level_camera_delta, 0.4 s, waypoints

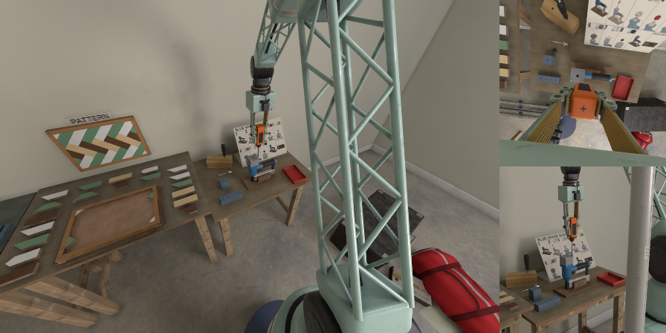R 50 489 808, 0 100 0, 90 0 44, 41. Base. Head -18 41. Camera 867, 0 66 75, 100 0 0

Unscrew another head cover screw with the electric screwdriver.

R500509499499500500491 B500500500 E500500
